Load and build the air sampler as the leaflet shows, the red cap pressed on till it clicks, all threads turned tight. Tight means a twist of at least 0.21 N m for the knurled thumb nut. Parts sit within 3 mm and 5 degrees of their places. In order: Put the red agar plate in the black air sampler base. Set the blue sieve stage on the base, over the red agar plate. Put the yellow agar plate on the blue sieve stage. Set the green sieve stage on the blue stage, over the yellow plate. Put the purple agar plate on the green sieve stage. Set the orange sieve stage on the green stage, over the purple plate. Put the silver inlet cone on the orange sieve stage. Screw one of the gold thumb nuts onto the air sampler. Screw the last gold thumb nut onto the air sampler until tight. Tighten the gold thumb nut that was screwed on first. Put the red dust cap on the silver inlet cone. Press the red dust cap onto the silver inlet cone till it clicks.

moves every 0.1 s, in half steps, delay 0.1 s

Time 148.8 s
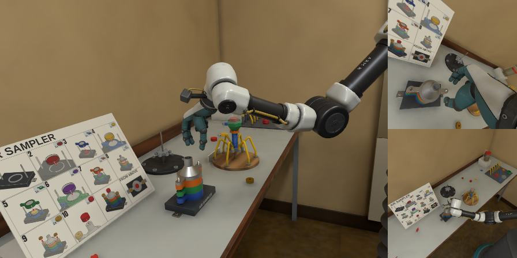C515 R500567454498600503438497579043t515518624i524576626m507576625r490540566l478539559e588550440

R517492610500478500500
R503494615500482500500
R498494609500484500500
R499492601498488499500
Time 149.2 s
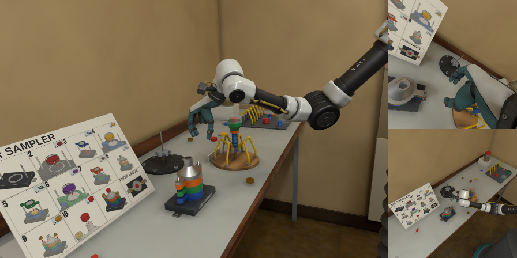C515 R503566476498600502427497568044t515518624i524577626m507577625r490540566l478539559e596551465

R500492580498490499500
R502494556500492500500
R502496530
hold
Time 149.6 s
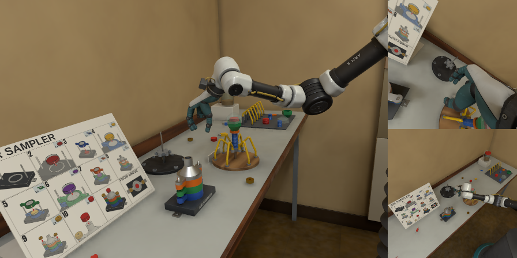C515 R503566491498600501422498563044t515518624i524577626m507577625r490540566l478539559e599544484

hold
R501496498
hold
hold
B501495498
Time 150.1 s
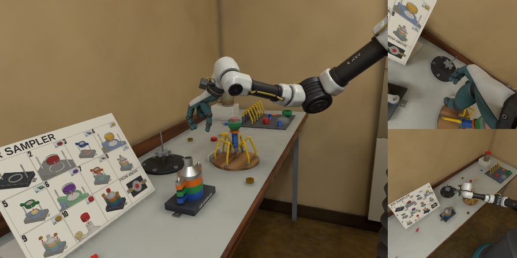C515 R503566492498600501422498563044t515518624i524577626m507577625r490540566l478539559e600543485

B502488495
B504479492
B505471490
B506463487
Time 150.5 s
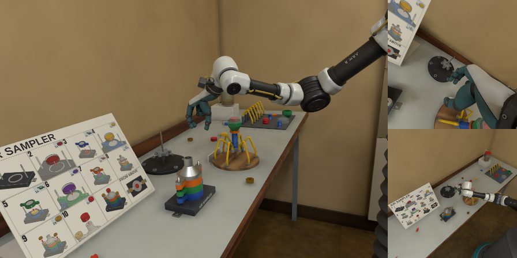C515 R502565498498600502423497564044t515517624i524577626m507577625r490540566l478539559e598543490

B507457484
B508452482
B508449481
B508448481
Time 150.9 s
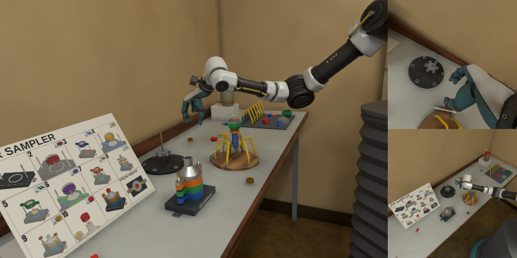C515 R497566522498600502426498568044t515517624i524577626m507577625r490540566l478539559e593543509

B508448480
B508450481
B507452482
B507455483
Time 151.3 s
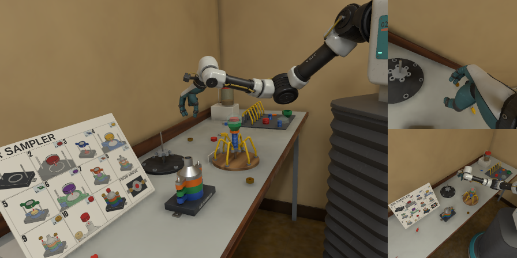C515 R493566552498600501430498572044t515517624i524577626m507577625r490540566l478539559e589543533

B506461485
B505468488
B504476491
B503485494
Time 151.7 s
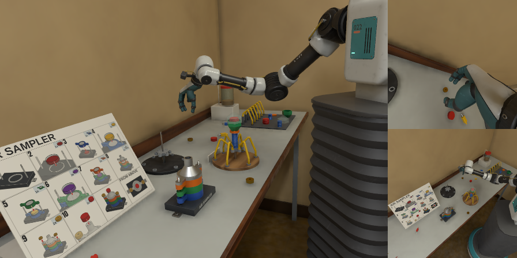C515 R491566575499600501434498575044t515517624i524577626m507577625r490540566l478539559e586543551

B501493497
hold
hold
hold
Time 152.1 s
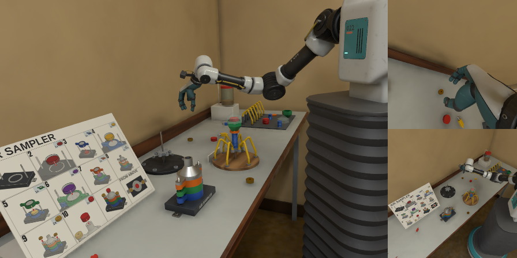C515 R491566580499600502435498576044t515517624i524577626m507577625r490540566l478539559e586543556

hold
hold
hold
hold
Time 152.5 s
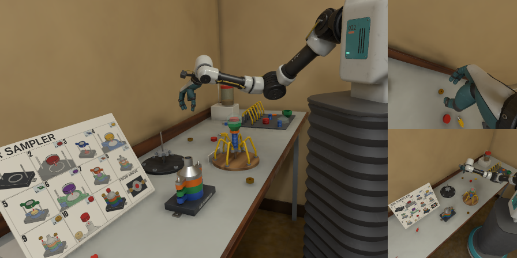C515 R492566580499600502435498576044t515517624i524577626m507577625r490540566l478539559e586543556

hold
hold
hold
R501504504500496500500
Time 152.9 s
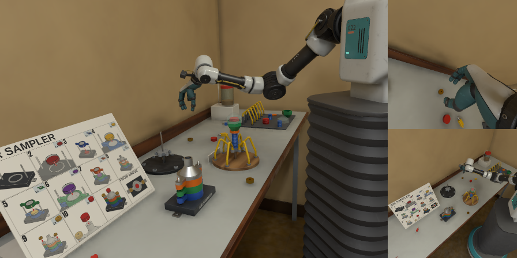C515 R491566580498600502435498576044t515517624i524577626m507577625r490540566l478539559e586543556

R501516511500492500500
R501534522500484500500
R502552532498478499500
R500568542498470499500
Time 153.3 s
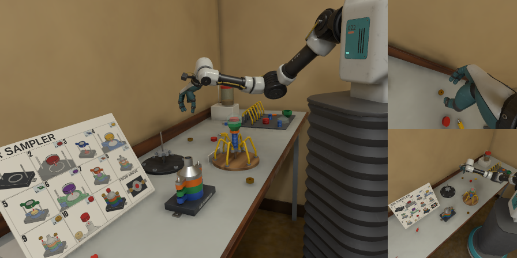C515 R491570582499600502430498572044t515517624i524577626m507577625r490540566l478539559e588543558

R500578549498466499500
R500584544500468500500
R500584538500472500500
R498576523500482500500
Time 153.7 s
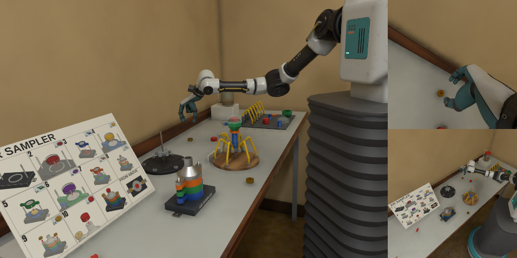C515 R491585591500600500417500556044t515517624i524577626m507577625r490540566l478539559e591542561

R499562510500490500500
R502546501
R503530499
R503516499
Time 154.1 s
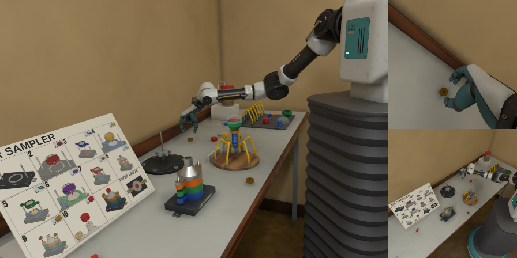C515 R491599595500600499412501548044t515517624i524577626m507577625r490540566l478539559e589544557

R503508499
hold
hold
hold
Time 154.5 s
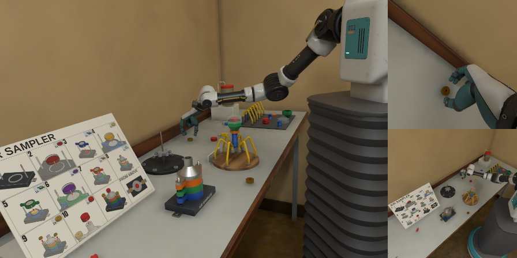C515 R491602595500600500412500548044t515517624i524577626m507577625r490540566l478539559e588545556

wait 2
R501504496
R501512496
R501520496
R503522499
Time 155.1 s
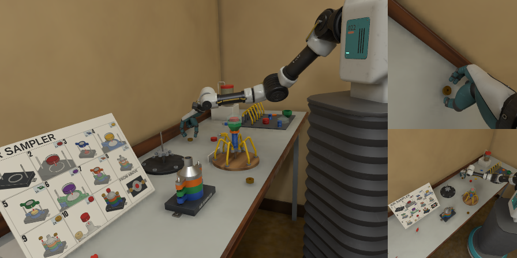C515 R491604594500600500412500548044t515517624i524577626m507577625r490540566l478539559e588546555

R503520499
R501516498
hold
R503500497
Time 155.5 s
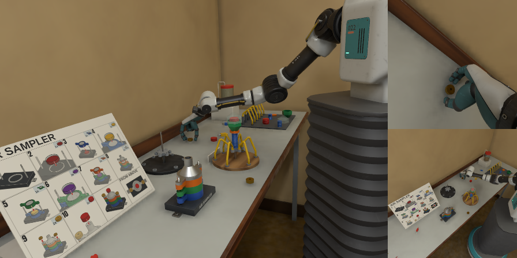C515 R491609594500600500412500548044t515517624i524577626m507577625r490540566l478539559e586546553

hold
Rt500512500i500487500m500488500
hold
Rt500512500i500486499m500488500
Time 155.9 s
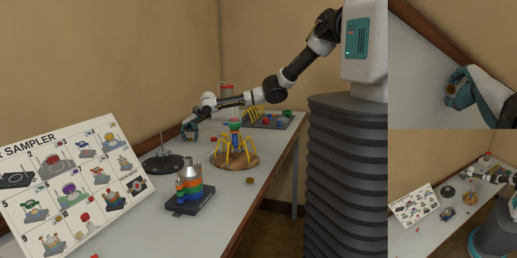C515 R491609594500600500412500548033t515522624i524571626m507571625r490540566l478539559e586547552

Rt500503500
Ri500497499m499498499
Rt501510497i499495498m499496498r500501498l501501499
Rt502519494i498492498m499493497r500500497l501501497
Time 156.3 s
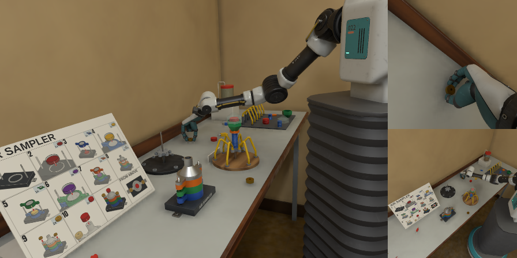C515 R491609594500600500412500548022t515526625i524563625m506564625r490540566l478539559e586547552

Rt502522493i498490497m500492497
Ri498488496m500490496r500500497
Ri498487496r500500497l500500498
Rl500500498
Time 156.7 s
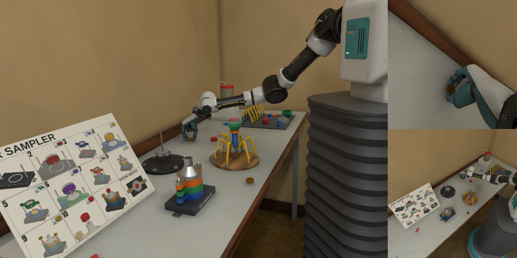C515 R491609594500600500412500548019t515529624i524563625m506564625r490540563l479540556e586547552

Rr500500497l501501498
Rl501501498
R503494499
R503484499r500501497l500500498
R501470498
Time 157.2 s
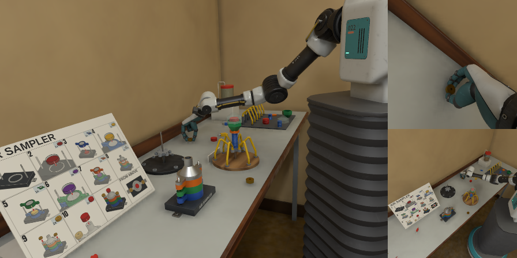C515 R491609594500600500412500548019t515529624i524563626m506563625r491540559l479541553e586547552

R499450491500496500500
R496438480500492500500r499501499l500501499
R492432455500480500500
R486432432500468500500
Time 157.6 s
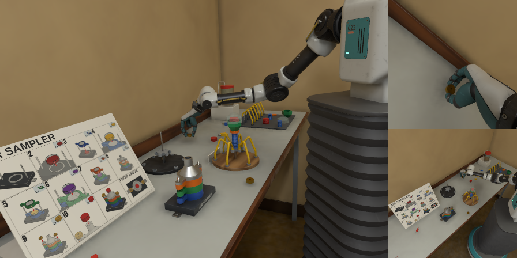C515 R490601593500600500411500546019t515529624i524563625m506563625r490541557l479541552e588545556

R480434417500462500500r500501499l500501499
R478436412500460500500
R478438410500460500500
R478436410500460500500
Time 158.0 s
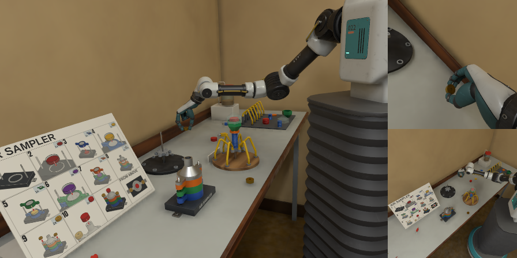C515 R486589578500600500403500523019t515529624i524563625m506563625r490542556l478542551e589544557

R478436412498460499500
R479436412498460499500
R479436412497460501500
R479436412499460502500
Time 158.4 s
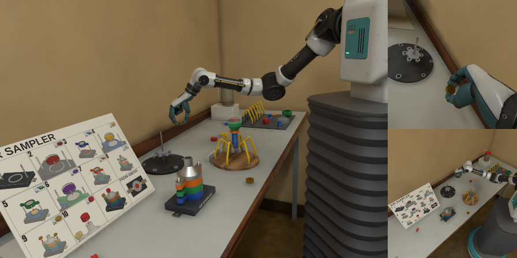C515 R482577561500600500400500496019t515529624i524563625m506563625r490542556l478542551e584544554

R479436412500460500500
R479438412500460500500
R481442419500464500500
R483448426500468500500
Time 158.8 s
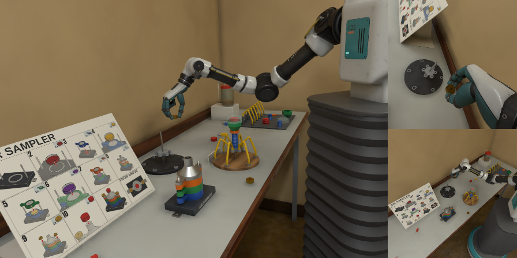C515 R477565544500600500405500469019t515529624i524563625m506563625r490542556l478542551e574543546

R489460445500476500500
R495472466498484499500
R499484485
hold
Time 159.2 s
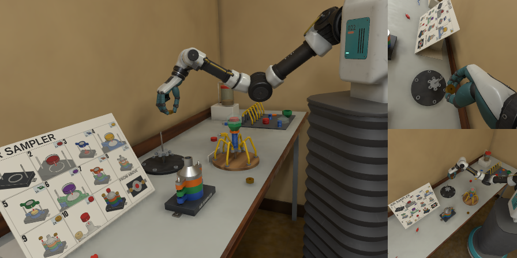C515 R474557532500600500412500452019t515529624i524563625m506563625r490542556l478542551e567541538

hold
hold
R503496497
Rt502521493m500492497r500501500 B500507503
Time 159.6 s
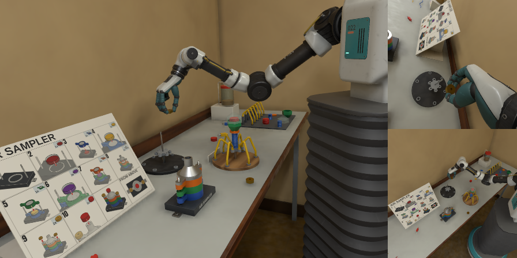C515 R474557532500600499413500452019t515529624i524563625m506563625r490542556l478542551e566540538

B500520509
B499534516
B499546521
B499554525
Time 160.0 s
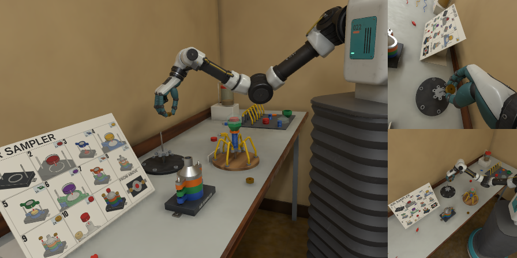C515 R473557517500600499414500449019t515529624i524563626m507564625r490543556l478542551e566541528

R504496495502500501500 B499560528
B498561529
B498559528
B498554526
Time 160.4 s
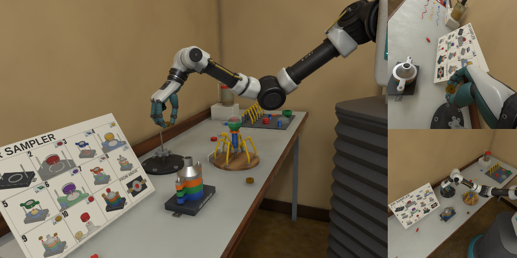C515 R476557477500600500419500442019t515529624i524563626m507564625r490543556l478542551e566541498

B499546522
B499535516
B500522510
hold
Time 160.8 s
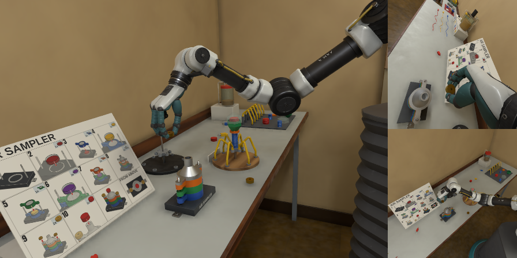C515 R479556449500600500422500437019t515529624i524563626m507564625r490543556l478542551e569540474

hold
hold
hold
hold
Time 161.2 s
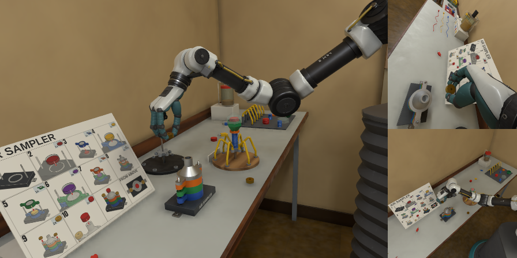C515 R479557450500600499423500437019t515529624i524563626m507564625r490543556l478542551e569540472

Rt503520493
R504494495
hold
hold
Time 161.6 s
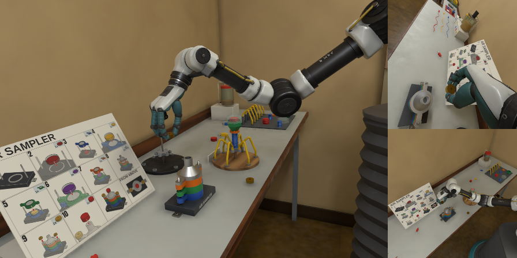C515 R479557448500600500423500437019t515529624i524563626m507564625r490543556l478542551e569541471

hold
hold
R506504487
R510514476
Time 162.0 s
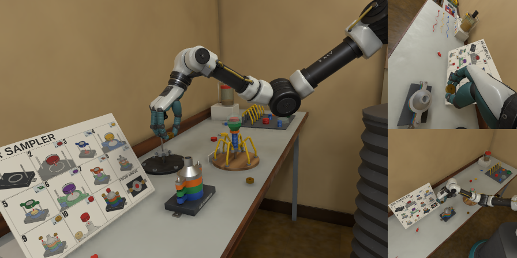C515 R479557449500600500423500437019t515529624i524563626m507564625r490543556l478542551e569540471

R517532457
R520548441
R522560436
R521558446
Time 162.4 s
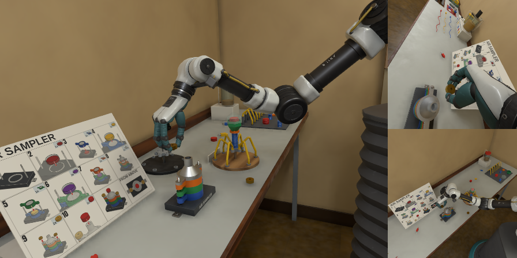C515 R482565440500600500423500437019t515529624i524563626m507564625r490543556l478542551e572545467

R514546465
R508534484
R504520495
R503512499
